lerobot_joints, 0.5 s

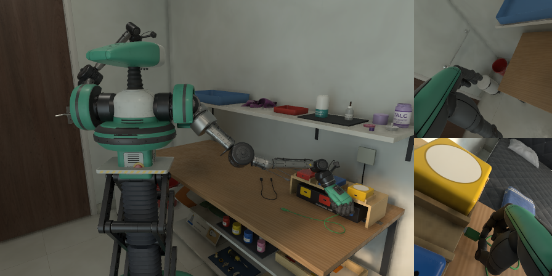R joints -21 41 82 48 0 -63 71, -96 -852 38, 11 -11 -99, -82 -57 -3, 0, tips 17 37 107, 19 52 108, 7 44 67, -10 41 60, -22 40 54. L joints 114 20 -54 79 68 -115 49, 484 77 625, 0 0 -100, -100 0 0, 96, tips 15 12 123, 21 -106 124, 4 -106 125, -13 -107 122, -28 -104 102. Torso joints 325. Base. Camera -1097 -319 636, 97 2 -26, 2 -100 -1
{"right_j1.pos": -21.2, "right_j2.pos": 40.7, "right_j3.pos": 81.6, "right_j4.pos": 47.6, "right_j5.pos": -0.1, "right_j6.pos": -63.0, "right_j7.pos": 71.3, "right_grip.pos": 0, "right_thumb_x.pos": 17.4, "right_thumb_y.pos": 36.7, "right_thumb_z.pos": 106.6, "right_index_x.pos": 19.3, "right_index_y.pos": 51.7, "right_index_z.pos": 108.1, "right_middle_x.pos": 6.5, "right_middle_y.pos": 44.1, "right_middle_z.pos": 67.3, "right_ring_x.pos": -10.0, "right_ring_y.pos": 41.4, "right_ring_z.pos": 60.1, "right_little_x.pos": -21.6, "right_little_y.pos": 39.8, "right_little_z.pos": 54.0, "left_j1.pos": 113.9, "left_j2.pos": 20.3, "left_j3.pos": -54.3, "left_j4.pos": 78.6, "left_j5.pos": 67.5, "left_j6.pos": -115.3, "left_j7.pos": 48.5, "left_grip.pos": 100, "left_thumb_x.pos": 15.0, "left_thumb_y.pos": 12.0, "left_thumb_z.pos": 123.1, "left_index_x.pos": 21.1, "left_index_y.pos": -105.7, "left_index_z.pos": 124.2, "left_middle_x.pos": 4.0, "left_middle_y.pos": -106.2, "left_middle_z.pos": 125.3, "left_ring_x.pos": -12.5, "left_ring_y.pos": -106.9, "left_ring_z.pos": 121.5, "left_little_x.pos": -28.1, "left_little_y.pos": -104.4, "left_little_z.pos": 102.2, "t1.pos": 325.5, "forward.pos": 0.0, "left.pos": 0.0, "turn_left.pos": 0.0}

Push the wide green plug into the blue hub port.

{"right_j1.pos": -20.8, "right_j2.pos": 41.8, "right_j3.pos": 81.2, "right_j4.pos": 46.0, "right_j5.pos": -0.3, "right_j6.pos": -62.6, "right_j7.pos": 71.5, "right_grip.pos": 1, "right_thumb_x.pos": 18.2, "right_thumb_y.pos": 40.2, "right_thumb_z.pos": 104.7, "right_index_x.pos": 19.8, "right_index_y.pos": 48.6, "right_index_z.pos": 106.2, "right_middle_x.pos": 6.5, "right_middle_y.pos": 44.2, "right_middle_z.pos": 67.4, "right_ring_x.pos": -10.1, "right_ring_y.pos": 41.4, "right_ring_z.pos": 60.3, "right_little_x.pos": -21.3, "right_little_y.pos": 39.8, "right_little_z.pos": 54.0, "left_j1.pos": 113.9, "left_j2.pos": 20.2, "left_j3.pos": -54.3, "left_j4.pos": 78.5, "left_j5.pos": 67.5, "left_j6.pos": -115.2, "left_j7.pos": 48.5, "left_grip.pos": 100, "left_thumb_x.pos": 15.0, "left_thumb_y.pos": 12.0, "left_thumb_z.pos": 123.1, "left_index_x.pos": 21.1, "left_index_y.pos": -105.7, "left_index_z.pos": 124.2, "left_middle_x.pos": 4.0, "left_middle_y.pos": -106.2, "left_middle_z.pos": 125.3, "left_ring_x.pos": -12.5, "left_ring_y.pos": -106.9, "left_ring_z.pos": 121.5, "left_little_x.pos": -28.1, "left_little_y.pos": -104.4, "left_little_z.pos": 102.2, "t1.pos": 325.5, "forward.pos": 0.0, "left.pos": 0.1, "turn_left.pos": 0.0}
